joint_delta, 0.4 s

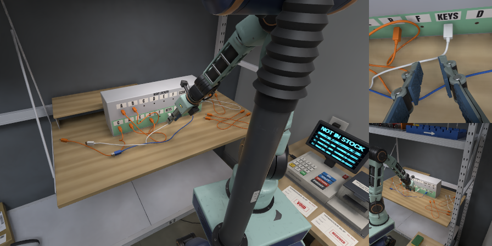R joints 25 5 34 138 71 10 -85, 475 120 77, 53 28 -80, 44 -90 -2, 30. Torso joints 325. Camera -280 349 583, 78 -29 -56, -33 -94 4

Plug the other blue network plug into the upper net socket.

R572581463452491778446500
